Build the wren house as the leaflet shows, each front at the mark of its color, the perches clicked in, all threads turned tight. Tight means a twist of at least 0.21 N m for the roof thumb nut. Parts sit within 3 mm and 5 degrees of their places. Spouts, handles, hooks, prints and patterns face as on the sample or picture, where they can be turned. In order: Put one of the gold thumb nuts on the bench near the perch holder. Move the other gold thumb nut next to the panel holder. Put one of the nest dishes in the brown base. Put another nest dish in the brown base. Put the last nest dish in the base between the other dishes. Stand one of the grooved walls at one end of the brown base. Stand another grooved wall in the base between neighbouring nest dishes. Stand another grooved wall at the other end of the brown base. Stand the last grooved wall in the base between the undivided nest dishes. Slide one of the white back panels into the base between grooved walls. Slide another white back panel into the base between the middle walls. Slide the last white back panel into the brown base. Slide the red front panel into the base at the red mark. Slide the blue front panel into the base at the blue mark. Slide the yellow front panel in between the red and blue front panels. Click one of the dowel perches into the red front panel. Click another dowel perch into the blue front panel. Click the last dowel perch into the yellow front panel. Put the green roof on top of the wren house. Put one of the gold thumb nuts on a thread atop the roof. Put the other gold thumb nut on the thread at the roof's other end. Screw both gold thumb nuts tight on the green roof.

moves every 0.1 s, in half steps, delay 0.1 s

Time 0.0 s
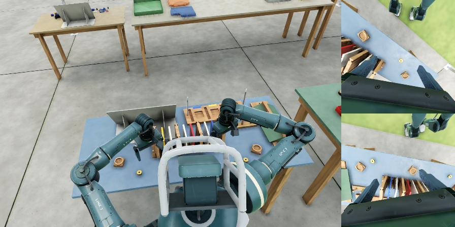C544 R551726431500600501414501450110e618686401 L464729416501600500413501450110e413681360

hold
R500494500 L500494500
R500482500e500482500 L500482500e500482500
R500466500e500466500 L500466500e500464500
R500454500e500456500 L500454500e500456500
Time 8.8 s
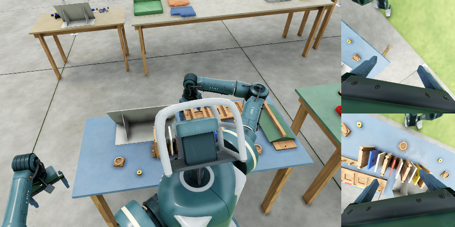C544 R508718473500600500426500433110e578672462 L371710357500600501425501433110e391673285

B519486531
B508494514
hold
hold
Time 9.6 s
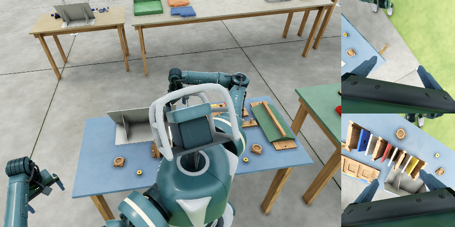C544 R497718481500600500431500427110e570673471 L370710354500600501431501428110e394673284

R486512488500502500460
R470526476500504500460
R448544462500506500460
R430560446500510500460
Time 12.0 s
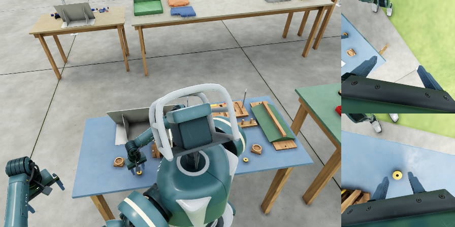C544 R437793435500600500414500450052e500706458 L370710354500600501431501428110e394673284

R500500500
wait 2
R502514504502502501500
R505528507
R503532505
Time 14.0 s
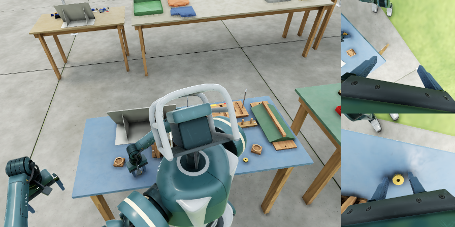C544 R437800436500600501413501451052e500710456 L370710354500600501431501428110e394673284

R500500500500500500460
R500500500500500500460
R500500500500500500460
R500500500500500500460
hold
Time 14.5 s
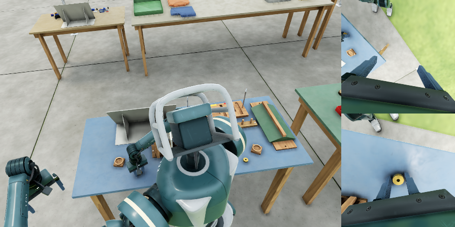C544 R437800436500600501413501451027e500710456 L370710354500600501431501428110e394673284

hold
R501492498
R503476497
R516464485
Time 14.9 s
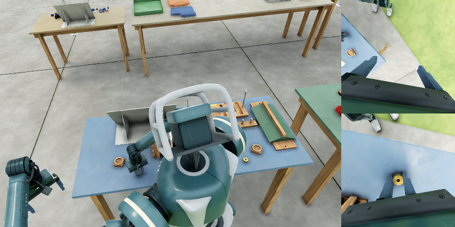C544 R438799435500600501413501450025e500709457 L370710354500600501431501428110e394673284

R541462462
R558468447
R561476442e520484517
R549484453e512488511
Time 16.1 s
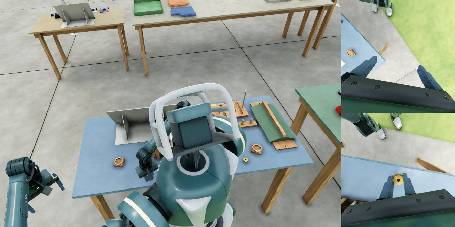C544 R454789420500600501413501450025e506704463 L370710354500600501431501428110e394672284

B500500497
B500499488
B501497476
B501494464
B501492454
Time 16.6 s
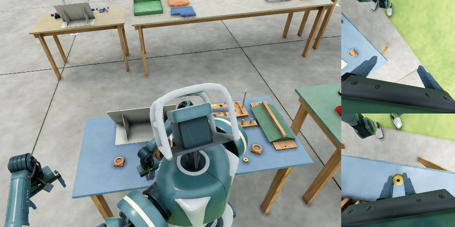C544 R458789423500600501411501455025e514704464 L370710362500600501427501431110e390672293

B502491444
B502491436
B502490431
B502489427
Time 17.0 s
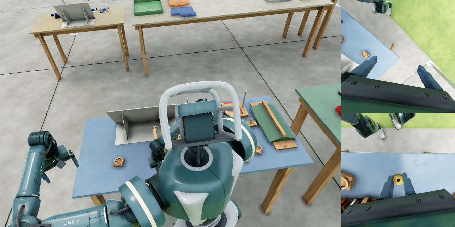C544 R474789436500600501404501472025e539704465 L378710391501600501416501446110e385672321

B502488425
B502488424
B502489427
B502490432
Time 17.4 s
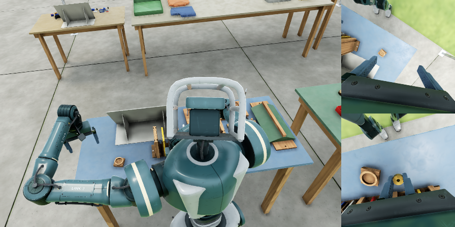C544 R498789446500600500400500494025e568704460 L394710425501600500406501466110e385672356

B502491439
B501492447
R500500500 B501493457
B501495468
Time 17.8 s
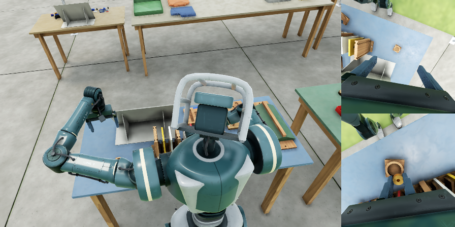C544 R518789450500600500401500512025e588704452 L412710448501600500401501484110e390672380

B501497480
hold
hold
hold
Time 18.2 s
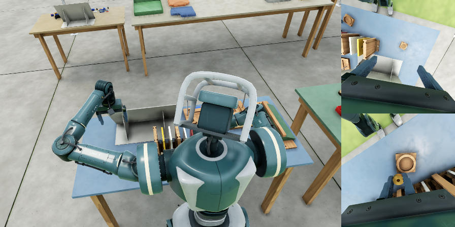C544 R524789451501600500402500517025e592704450 L418710454501600500401501489110e392672385

hold
hold
R500480500
R500458500
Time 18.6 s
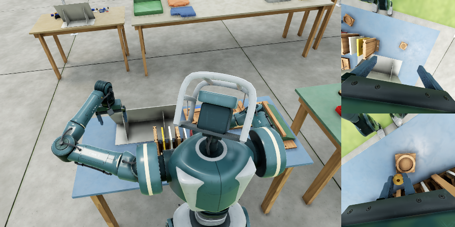C544 R524789451501600500401501517025e592704451 L418710454501600500401501488110e391672385

R502428501
R507408504
R519406512
R531416516498502499500
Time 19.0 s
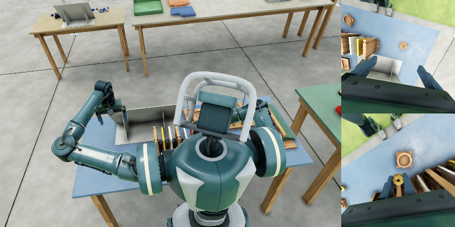C544 R525772452500600501401500517025e597694452 L417710454501600500401501488110e391672385

R550434525498506499500
R566450534500510500500
R579468543500512500500
R591478551500514500500
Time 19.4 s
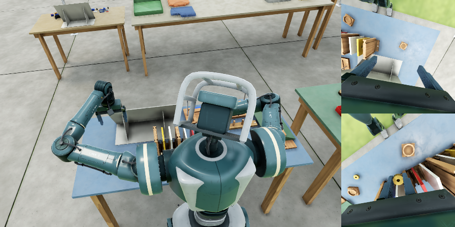C544 R537758458500600500403500522025e611686448 L417710454501600500401501488110e391672385

R598486555500514500500
R603486556500512500500
R601488554501512498500
R600488556500514497500
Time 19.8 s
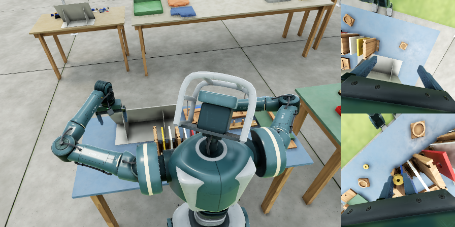C544 R559755470500600500405500532025e627684439 L418710454501600500401501488110e391672385

R600488556498514499500e540486466
R601488557500512500500e539484465
R601488557503512500500
R601490554501512498500
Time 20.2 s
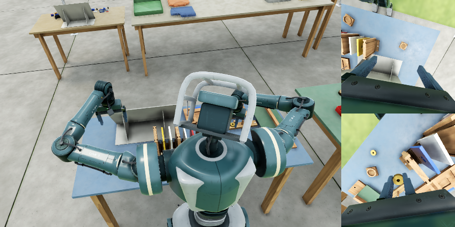C544 R581752482500600500409500541025e635681432 L417710454501600500401501488110e391673385

R591502548501514498500
R576518543500512500500
R562540536500508500500
R547558525501504498500
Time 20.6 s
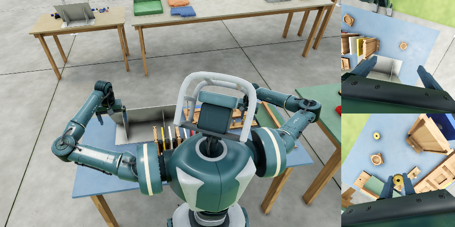C544 R600754493499600500413499549025e637683430 L418710454501600500401501488110e391673385

R529580515501502498500
R513596509
R505608504
R500612500
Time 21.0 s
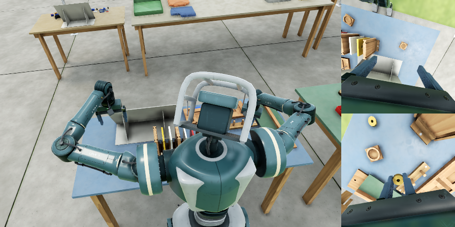C544 R606773496500600500414500551025e633692433 L418710454501600500401501488110e391673385

R498604499e467544519
R500586500
R499562502
R498540499
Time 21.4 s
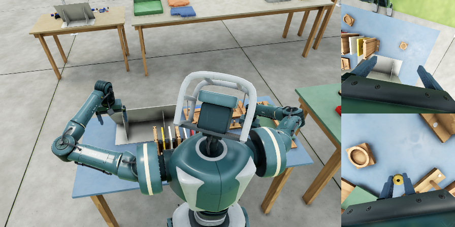C544 R606794496500600500414500551025e626701436 L418710454501600500401501488110e391672385

R500518500
R500508500
R499506502
R500508500
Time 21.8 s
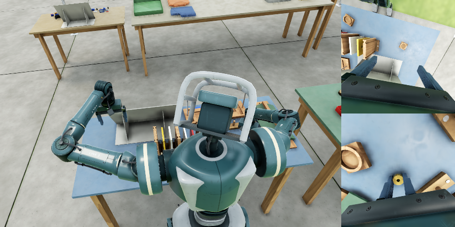C544 R606799496500600501414500551025e625703436 L418710454501600500401501488110e391672385

R500506500
R500504500
hold
hold
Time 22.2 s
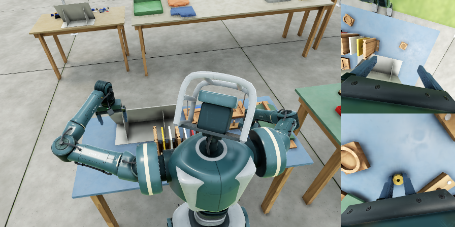C544 R606800496500600501414500551025e625703437 L418710454501600500401501488110e391672385

hold
R500502500500500500519
hold
hold
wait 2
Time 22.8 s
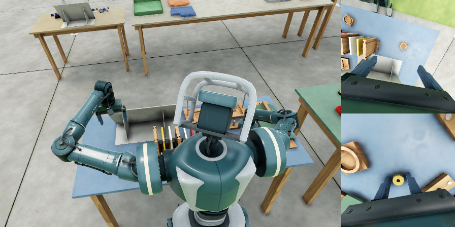C544 R606800496500600501414500551044e624703437 L418710454501600500401501488110e391672385

hold
R501488498
R500470497
R496456483500500500508
R490450457
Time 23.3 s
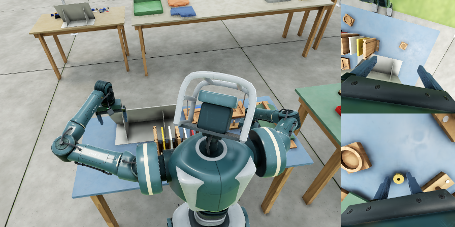C544 R606796495500600501414500551044e628700435 L418710454501600500401501488110e391672385

R485462426
R477482399
R470496383499500502500
R469500377
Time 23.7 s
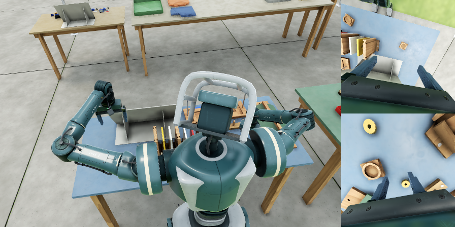C544 R602789477501600501414500551052e640694425 L418710454501600500401501488110e391672385

R473502386
R475502395499500502500
R481506422e515496476
R489516458e504498495
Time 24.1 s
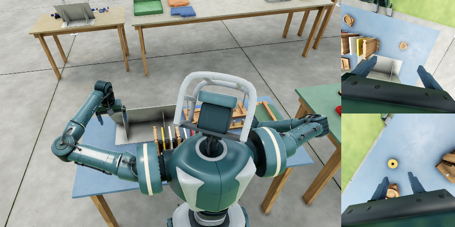C544 R596790453500600501414500551052e646693416 L418710454501600500401501488110e391672385

R495518485
R498514496
hold
hold
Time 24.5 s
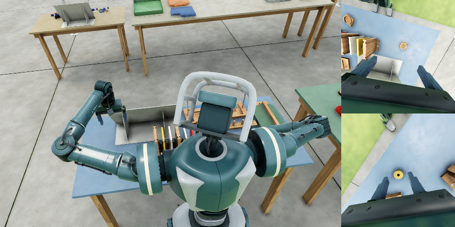C544 R595793450500600501414500551052e645693417 L418710454501600500401501488110e391672385

hold
hold
R500514503
R500530503
R502534501499498502500
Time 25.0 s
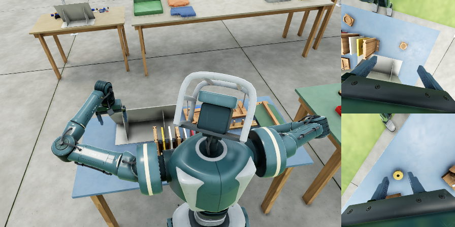C544 R595796450500600501414500551052e644695418 L418710454501600500401501488110e391672385

R502526501
R500516500
R500508500
hold
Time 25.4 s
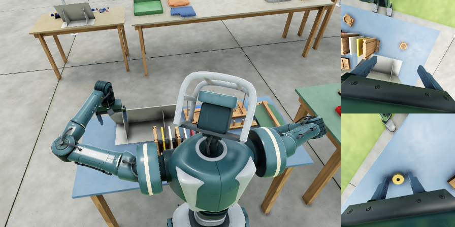C544 R596800450500600500413500550052e643697419 L418710454501600500401501488110e391672385

R500500500
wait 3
R500500500500500500460
R500500500500500500460
R500500500500500500460
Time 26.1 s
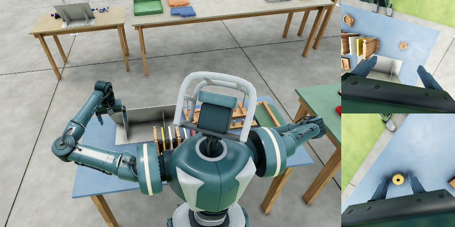C544 R596800450499600500413500550044e643697419 L418710454501600500401501488110e391672385

R500500500500500500460
hold
hold
R499492502
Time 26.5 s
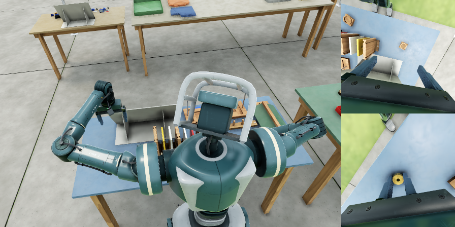C544 R596800450499600500413500550027e643697419 L418710454501600500401501488110e391672385

R499476504
R496470526500494500500
R490476557500480500500
R480486589501470498500
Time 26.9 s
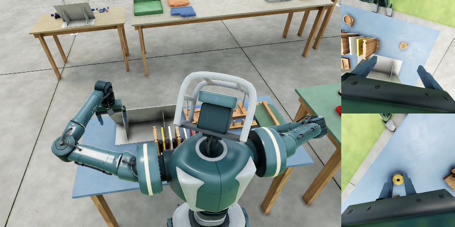C544 R595795454499600500411499547027e642695421 L418710454501600500401501488110e392672385

R477494608501464498500
R478500613500462500500
R476502615500462500500
R478504606501464498500
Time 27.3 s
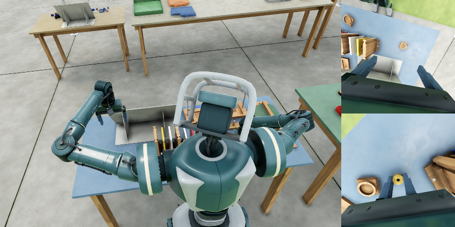C544 R590794478499600499402500521027e630698434 L418710454501600500401501488110e391672385

R482506590503468500500
R487510563503476500500
R495516530
R499518510e484506510
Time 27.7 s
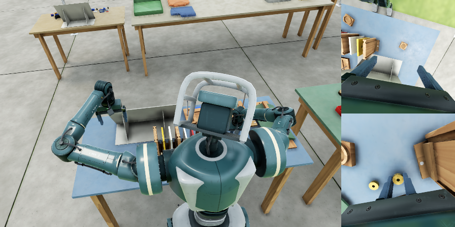C544 R586796495500600500400500501027e619702441 L417710454501600500401501488110e391672385

R500512503500498500500
R502506501
R501510498
R500510500
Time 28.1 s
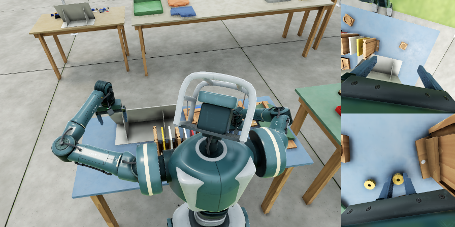C544 R586799495500600500400500500027e618703441 L417710454501600500401501488110e391673385

R500506500
hold
hold
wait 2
R500502500500500500517
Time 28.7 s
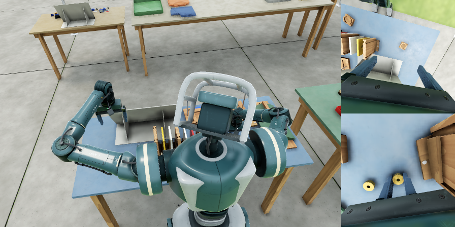C544 R586800495500600500400500500027e617703442 L418710454501600500401501488110e391673385

hold
hold
R500500500
hold
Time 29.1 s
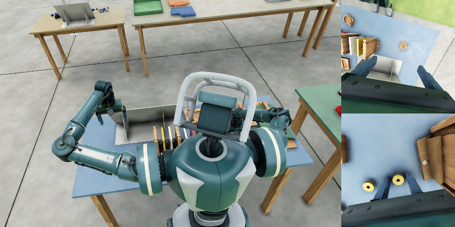C544 R586800495500600500400500500044e617703441 L418710454501600500401501488110e391673385

hold
R500488500
R500470500
R500440500
R500408500
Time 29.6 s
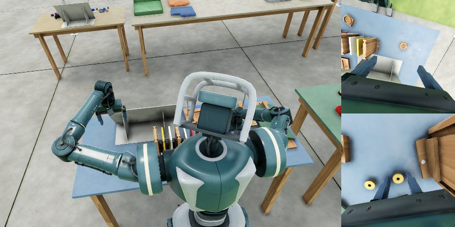C544 R586795495500600500400500500044e620699441 L418710454501600500401501488110e391673385

R500386500
R500378500
R495384496
R489396491
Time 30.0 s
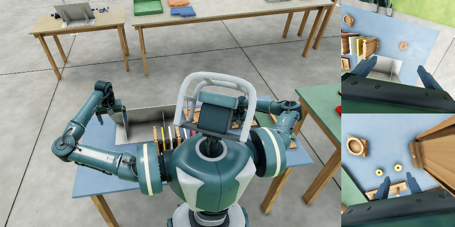C544 R586770495499600501400499500044e628687438 L418710454501600500401501488110e391673385

R476416482498504499534
R458436471498506499500e503466500
R442458460500508500500
R427480449499512502500
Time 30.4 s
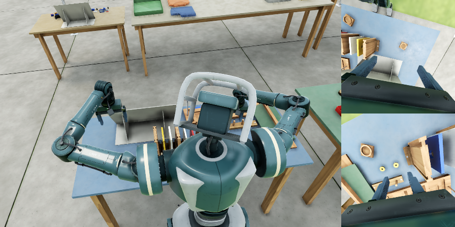C544 R579753490500600501400500503059e629680437 L418710454501600500401501488110e392673385

R414498440499514502500
R406508434500514500500
R400514428500514500500
R399516430500514500500
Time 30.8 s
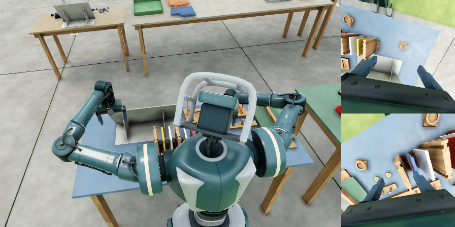C544 R560753476500600501401500513078e622681443 L418710454501600500401501488110e392673385

R401516431499514502500e439504537
R402514430499516502500e431506536
R405514432500516500500
R408520435500514500500
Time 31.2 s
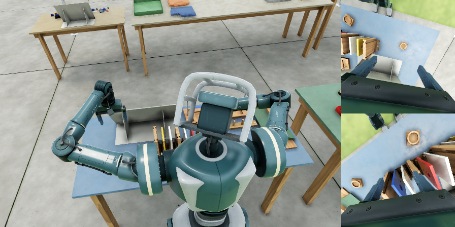C544 R538756461500600501403500524078e607683450 L418710454501600500401501488110e392673385

R415530442499512502500
R430544452500512503500
R448564462502510501500
R464580474500504500500
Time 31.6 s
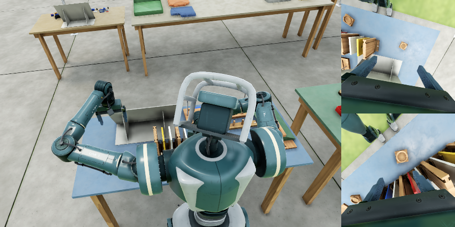C544 R521765449500600501406500533078e591691454 L417710454501600500401501488110e392673385

R476590485
R490594494
R498578499
R500554500
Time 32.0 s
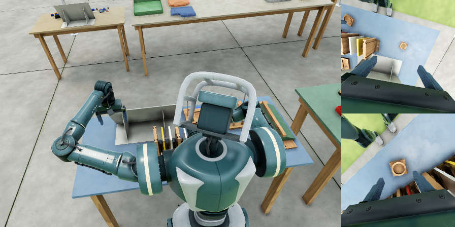C544 R517784446501600500406501534078e585703452 L417710454501600500401501488110e391673385

R500532500
R500516500
hold
R500500500
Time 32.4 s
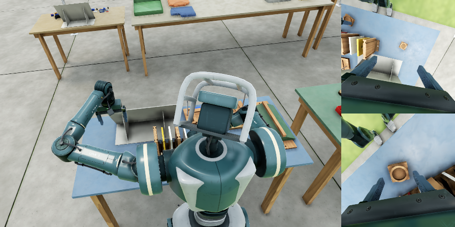C544 R517791446500600501406500534078e584705451 L418710454501600500401501488110e391673385

hold
hold
R499514502
R497530503499500502500
R497534503
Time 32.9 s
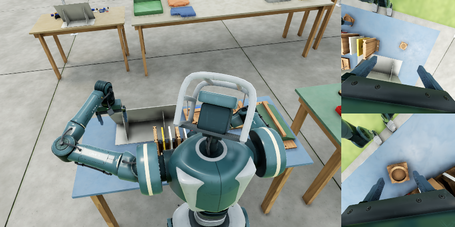C544 R516794446500600500406500534078e584707450 L418710454501600500401501488110e391673385

R499530502
R498518499
R500508500
hold
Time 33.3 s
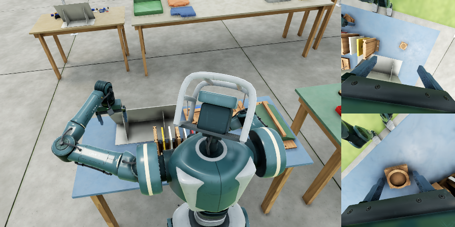C544 R516798447500600500406500534078e583710449 L417710454501600500401501488110e391673385

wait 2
R500500500500500500460
R500500500500500500460
R500500500500500500460
R500500500500500500460
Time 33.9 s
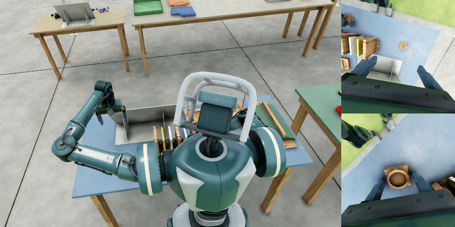C544 R516798447500600500406500534064e583710449 L418710454501600500401501488110e391673385

R500500500500500500460
R500500500500500500490
R500490500500500500490 L497510500500496500468
R500470500500500500490 L494528500500486500500
